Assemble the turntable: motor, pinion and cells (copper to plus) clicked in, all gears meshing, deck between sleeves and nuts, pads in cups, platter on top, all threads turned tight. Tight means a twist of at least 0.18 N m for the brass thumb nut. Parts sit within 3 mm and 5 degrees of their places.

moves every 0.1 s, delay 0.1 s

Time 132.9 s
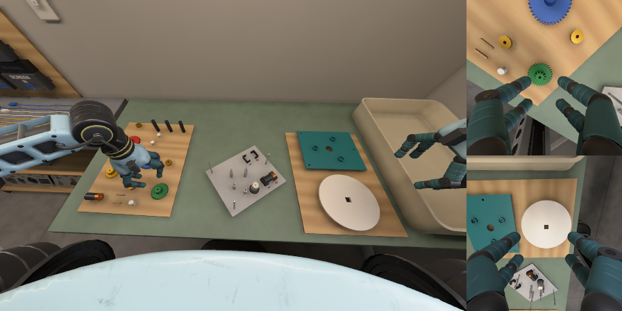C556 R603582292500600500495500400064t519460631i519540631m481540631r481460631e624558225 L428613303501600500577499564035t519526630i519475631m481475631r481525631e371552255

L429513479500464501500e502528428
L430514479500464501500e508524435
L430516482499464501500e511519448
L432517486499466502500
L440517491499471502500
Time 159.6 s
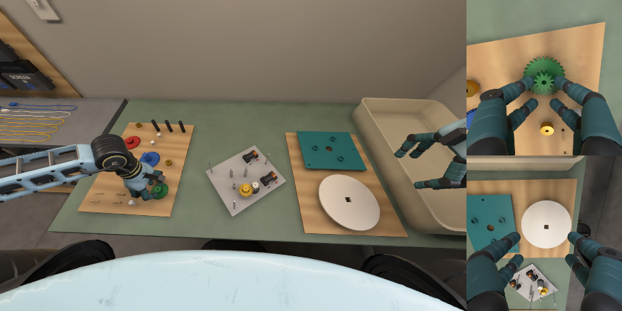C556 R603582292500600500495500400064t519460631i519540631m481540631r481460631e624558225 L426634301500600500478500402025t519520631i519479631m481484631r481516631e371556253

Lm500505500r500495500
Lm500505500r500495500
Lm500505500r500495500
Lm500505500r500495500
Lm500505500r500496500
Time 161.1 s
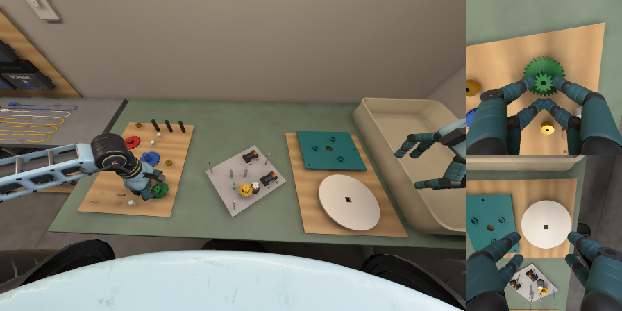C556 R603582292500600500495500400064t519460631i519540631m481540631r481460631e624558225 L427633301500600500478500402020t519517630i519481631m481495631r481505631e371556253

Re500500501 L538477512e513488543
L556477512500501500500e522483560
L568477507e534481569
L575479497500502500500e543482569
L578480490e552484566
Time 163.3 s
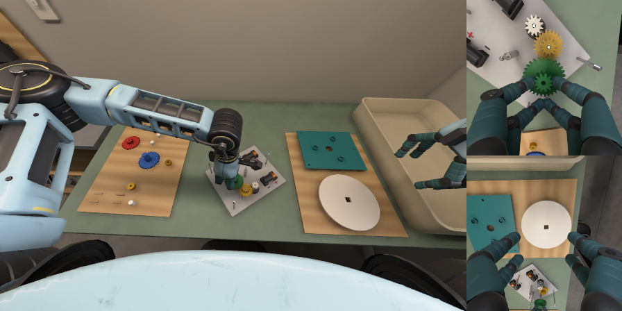C556 R603582291500600500495500400064t519460631i519540631m481540631r481460631e624559225 L493618303500600500474500404020t519517630i519481631m481495631r481505631e419545304

L499500499
L499502498500501500500t499487496i500524489
L499504498500502500500
L499505498
L499504499
L499504499500501500500
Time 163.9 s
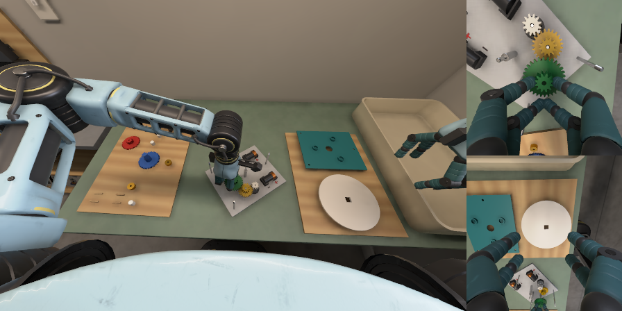C556 R603582291500600500495500400064t519460631i519540631m481540631r481460631e624559225 L493619303500600500472500404020t518518631i519482630m481495631r481505631e419546304

L499505499
L499506499t501485495
L499506499
L499506499
L499506499
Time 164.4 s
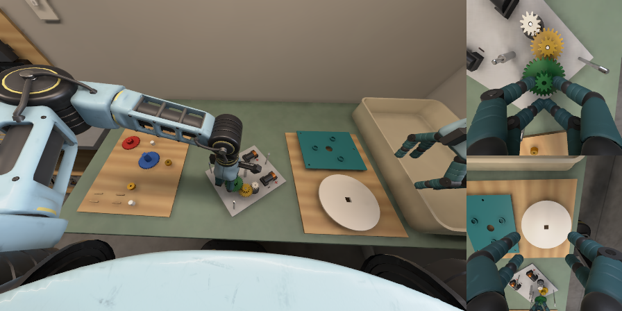C556 R603582291500600500495500400064t519460631i519540631m481540631r481460631e624559225 L493622303499600500471500404020t519517631i519482630m481495631r481505631e419547305

L498507499
L498507498
L499507498
L499506499
hold
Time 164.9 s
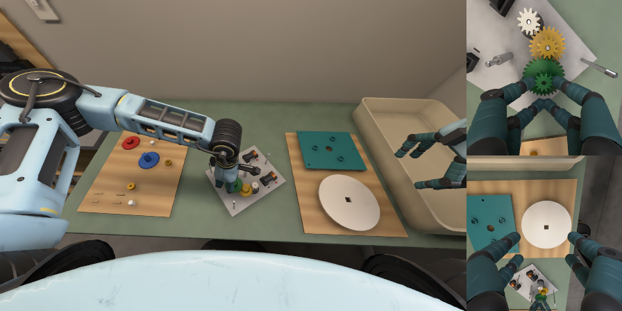C556 R603582291500600500495500400064t519460631i519540631m481540631r481460631e624559225 L493625303499600500472500404019t519517631i519482630m481495631r481505631e419549305

hold
hold
Lt500491497i500515495m500515493r500485493
Lt500498499i500503499m500503499r500497499
Lt500502500i500498500m500498500r500502500
Lt500504500i500497500m500496500r500504500
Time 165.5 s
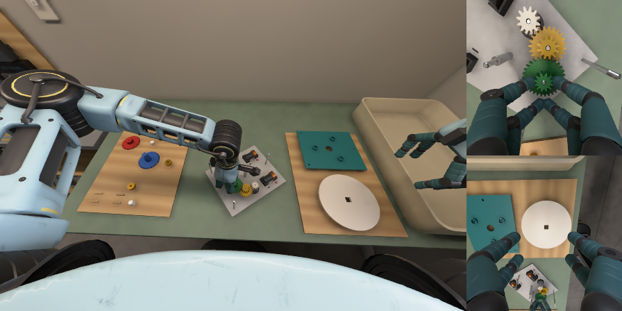C556 R603582291500600500495500400064t519460631i519540631m481540631r481460631e624559225 L493625303500600500471500404021t519518631i519481631m481494631r481506631e419549305

Lt500508500i500493500m500489499r500511499
Lt500508500i500491500m500485499r500516499
Lt499502500i500495500m500487500
Lt499498500i500501500r500508500
Li500505500
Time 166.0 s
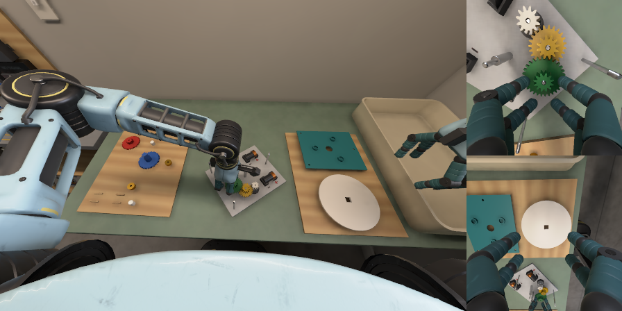C556 R603582291500600500495500400064t519460631i519540631m481540631r481460631e624559225 L493625303499600500471500404038t519526631i519472631m481480631r481520631e420549305

hold
L499495499
L498485499
L493474501500498500500t500501500i500499500m500498500r500502500
L483467505500494500500
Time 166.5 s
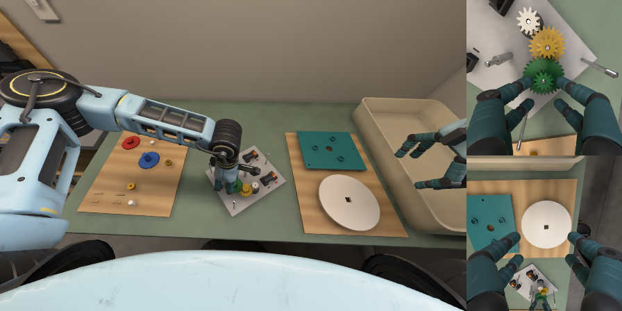C556 R603582291500600500495500400064t519460631i519540631m481540631r481460631e624559225 L493624303500600500471500404030t518523631i519477631m481477631r481523631e419548305

L470467511500489500500
L454472517500483500500
L441479522500479500500
L433486525500476500500e445496465
L430493525500475500500e450499462
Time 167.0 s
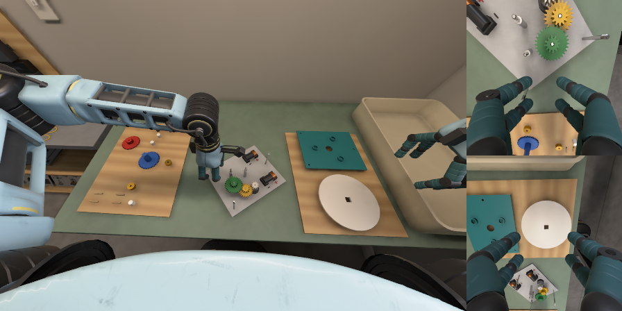C556 R603582291500600500495500400064t519460631i519540631m481540631r481460631e624559225 L479611308500600501489501401032t518524631i519476631m481475631r481524631e404543298

L430498526500474501500
L430501527500474501500
L430504527500474501500
L430507527500474501500
L431509527500474501500
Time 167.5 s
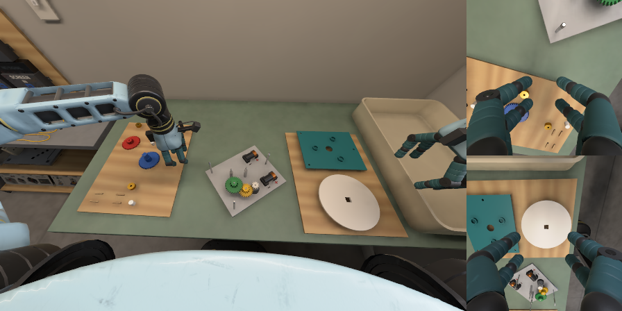C556 R603582291500600500495500400064t519460631i519540631m481540631r481460631e624559225 L450610320501600500526500403032t518524631i519476631m481475631r481525631e384545281

L431510527500474501500
L432511527501474501500
L432513527501474501500
L432514527501475501500e495503490
L433515527500475501500
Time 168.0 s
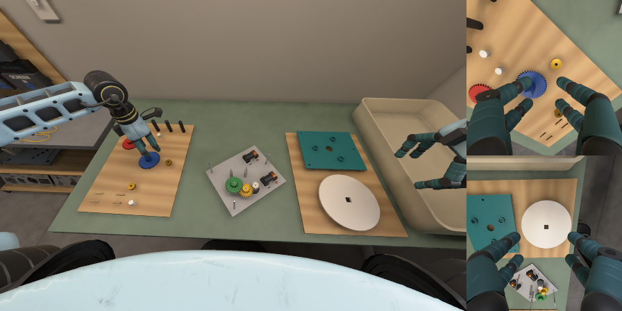C556 R603582291500600500495500400064t519460631i519540631m481540631r481460631e624559225 L421614332501600500561500420032t518524631i519476631m481475631r481525631e377550270

L434517528500475501500
L436518527500475501500
L440519526501477502500
L448518522501480502500
L460516516501485502500
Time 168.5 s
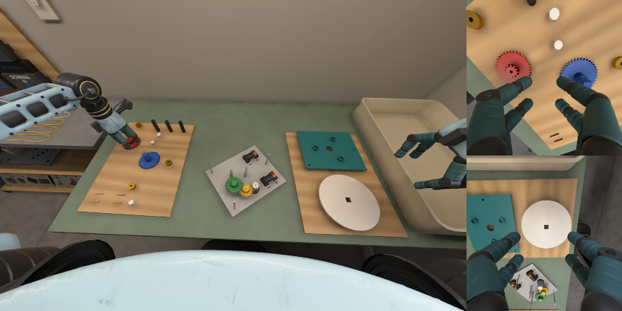C556 R603582291500600500495500400064t519460631i519540631m481540631r481460631e624559225 L394621344501600499585499447032t518524631i519476631m481475631r481525631e378551271

L473513510501490501500
hold
L494503501501498501500
hold
hold
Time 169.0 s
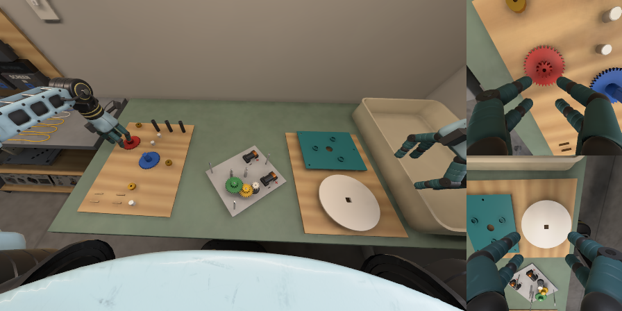C556 R603582291500600500495500400064t519460631i519540631m481540631r481460631e624559225 L383626349500600500592500460032t518524631i519476631m481475631r481525631e380553274

L500500500
hold
hold
L502503502500499500500
L503508504
